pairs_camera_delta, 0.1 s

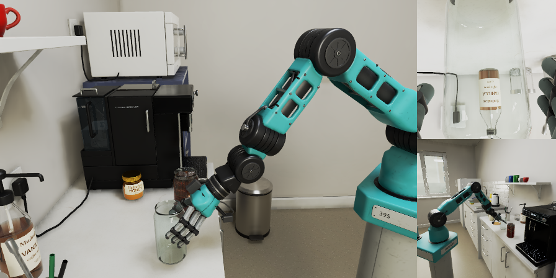R -82 207 728, -75 66 10, 17 33 -93, 94, tips 0 -56 122, 19 53 123, 0 53 123, -19 54 123. Camera 533, -1 -94 -33

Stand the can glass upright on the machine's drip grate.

position x=+0 y=+0 z=+0 grip=-8 thumb thumb_x=+0 thumb_y=+2 thumb_z=+0 index index_x=+0 index_y=-6 index_z=+0 middle middle_x=+0 middle_y=-6 middle_z=+0 ring ring_x=+0 ring_y=-6 ring_z=+0
